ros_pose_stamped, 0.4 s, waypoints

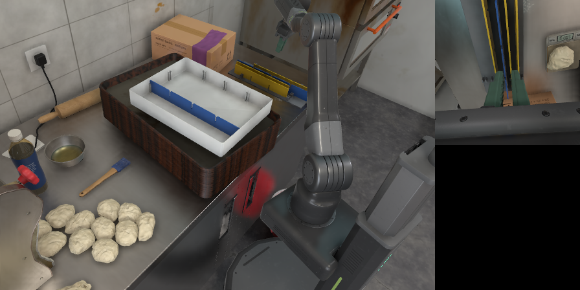R 648 -376 1009, 16 5 -99, -26 97 0, 11. Base. Camera -266 757 1766, 53 -48 -69, -61 -79 8
pose: {position: {x: 0.6477, y: -0.3757, z: 1.0086}, orientation: {x: -0.129, y: 0.988, z: 0.013, w: 0.085}}
gripper: {position: 0.0107}
base: {forward: 0.0000, left: 0.0000, turn_left: 0.000}

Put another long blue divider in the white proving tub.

pose: {position: {x: 0.6642, y: -0.3883, z: 0.8925}, orientation: {x: -0.129, y: 0.988, z: 0.010, w: 0.087}}
base: {forward: -0.0001, left: 0.0000, turn_left: 0.000}
